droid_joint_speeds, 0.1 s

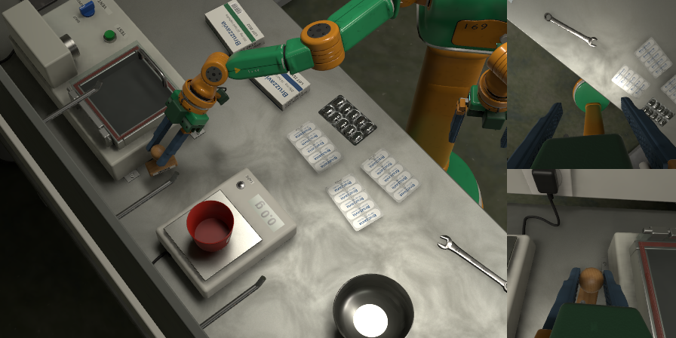R joints 96 32 109 54 106 44 127, 390 -629 91, 44 -51 -74, -75 -66 0, 30. L joints 128 -15 -111 33 135 -106 47, 381 -27 256, 0 0 -100, 0 -100 0, 80. Torso joints 837. Camera 1179 -299 1570, -46 -8 -88, -13 99 -2

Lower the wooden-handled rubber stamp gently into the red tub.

[0.41, -0.35, -0.36, 0.08, -0.35, 0.31, 0.28, 0.67, -0.01, -0.02, 0.00, -0.03, 0.00, -0.01, -0.01, 0.00, 0.000]
